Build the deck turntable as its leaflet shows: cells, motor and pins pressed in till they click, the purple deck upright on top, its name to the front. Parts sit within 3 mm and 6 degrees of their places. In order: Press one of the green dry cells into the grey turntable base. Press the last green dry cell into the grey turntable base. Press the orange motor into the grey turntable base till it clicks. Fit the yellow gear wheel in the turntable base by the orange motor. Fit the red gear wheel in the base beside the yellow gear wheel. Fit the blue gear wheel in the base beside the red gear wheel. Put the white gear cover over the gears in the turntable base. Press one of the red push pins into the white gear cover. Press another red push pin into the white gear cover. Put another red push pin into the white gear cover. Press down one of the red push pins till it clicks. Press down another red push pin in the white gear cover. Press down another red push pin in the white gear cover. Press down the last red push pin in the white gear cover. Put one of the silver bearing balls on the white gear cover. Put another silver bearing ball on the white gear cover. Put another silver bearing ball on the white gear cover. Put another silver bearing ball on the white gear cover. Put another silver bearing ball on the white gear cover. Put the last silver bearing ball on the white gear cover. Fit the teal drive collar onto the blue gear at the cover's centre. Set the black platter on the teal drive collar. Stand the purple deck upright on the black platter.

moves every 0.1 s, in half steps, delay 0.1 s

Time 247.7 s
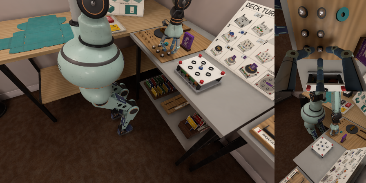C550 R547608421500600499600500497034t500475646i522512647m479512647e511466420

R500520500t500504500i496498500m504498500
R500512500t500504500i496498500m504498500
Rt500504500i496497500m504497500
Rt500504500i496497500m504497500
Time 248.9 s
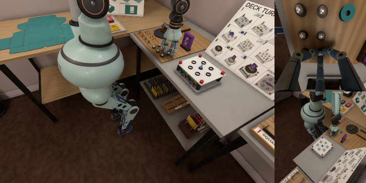C550 R547612421500600500600500497012t500486646i513507646m488507646e514468420

R500484498
R506470491t500507497i490495495m510495495
R520458468
R536454443
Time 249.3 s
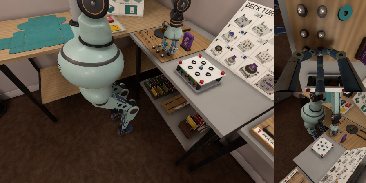C550 R548609420500600500600500497011t500486646i512507646m489506646e512466419

R546458427
R550462419t500508496i488494494m511494494
R552466418
R552470420
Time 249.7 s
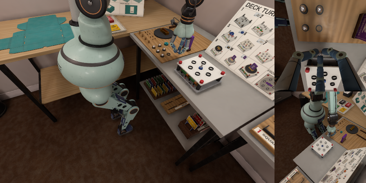C550 R557599405500600500600500497011t500487646i512507646m489506646e509464412

R553472416i489494494
R553476416
R553480416
R553486416
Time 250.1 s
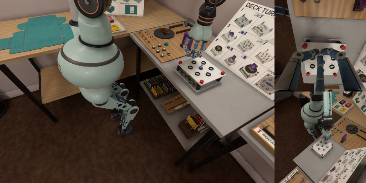C550 R568593387500600500600500497011t500487646i512507646m489506646e512466404

R552496418
R550504419
R536518443
R520526468
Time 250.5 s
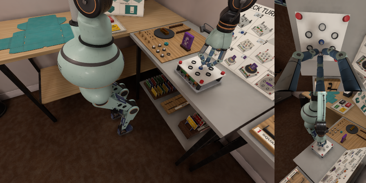C550 R580591369499600500600501497011t500487646i512507646m489506646e519472395

R509518488
R503506497
hold
hold
